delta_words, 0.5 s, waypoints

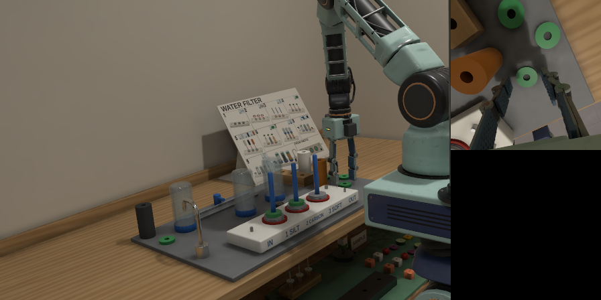R 310 448 1436, 0 100 0, 88 0 47, 54. Base. Camera 1353, -2 22 97, 99 11 0

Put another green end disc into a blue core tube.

R down 11 tipaway 0 close 24 B500500500
